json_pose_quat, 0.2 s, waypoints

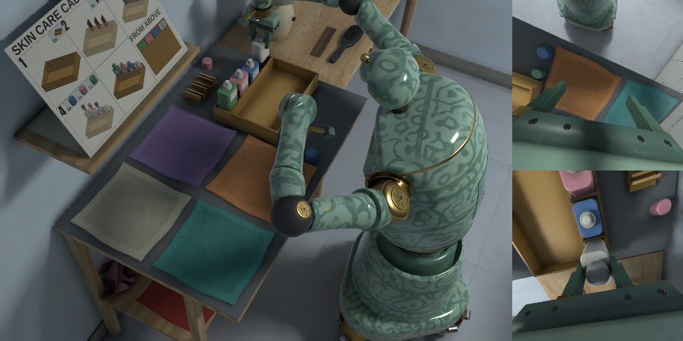R 655 -327 141, 0 0 -100, 98 -17 0, 43. L 406 162 187, 0 0 -100, 0 100 0, 110. Base. Camera 196 1164 1481, 18 -58 -79, -95 -31 1
{"right": {"position": [0.655, -0.327, 0.141], "rotation": [0.000, 0.766, 0.643, 0.003], "gripper": 0.043}, "left": {"position": [0.406, 0.162, 0.187], "rotation": [0.001, 0.001, -1.000, 0.000], "gripper": 0.110}, "base": [0.000, 0.000, 0.000]}

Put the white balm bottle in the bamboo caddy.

{"right": {"position": [0.654, -0.327, 0.137], "rotation": [0.000, 0.764, 0.645, 0.002], "gripper": 0.036}}
